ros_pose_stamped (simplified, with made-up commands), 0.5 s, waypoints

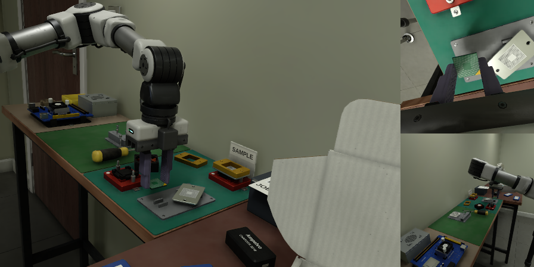R 387 -411 56, 0 0 -100, 87 -49 0, 34. Camera -173 -714 359, 89 34 -30, 39 -92 9
pose: {position: {x: 0.3866, y: -0.4113, z: 0.0564}, orientation: {x: -0.863, y: -0.505, z: 0.001, w: 0.001}}
gripper: {position: 0.0341}

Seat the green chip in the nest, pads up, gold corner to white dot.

pose: {position: {x: 0.4277, y: -0.3305, z: 0.0705}, orientation: {x: -0.943, y: -0.333, z: -0.002, w: -0.002}}
gripper: {position: 0.0302}
